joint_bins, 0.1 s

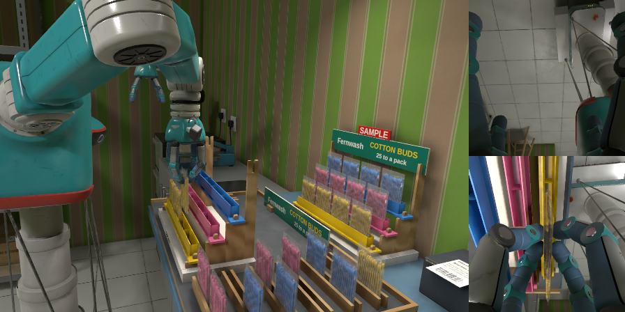R joints 97 91 -86 140 -76 79 117, 303 -302 183, 0 -1 -100, -64 77 -1, 11, tips 0 -11 123, 14 0 123, 0 13 123, -11 0 123. L joints 97 80 -58 122 -59 103 18, 333 269 321, 0 -1 -100, 62 -78 0, 126, tips 0 73 123, 73 0 123, 0 -73 123, -73 0 123. Torso joints 440. Base. Camera 108 -936 372, 43 88 -21, 90 -43 3

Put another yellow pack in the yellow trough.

127 127 128 128 127 127 129 0 128 128 128 128 128 128 128 128 128 128 128 128 128 128 128 128 128 128 127 255 128 128 128 128 128 128 128 128 128 128 128 128 128 128 128 128
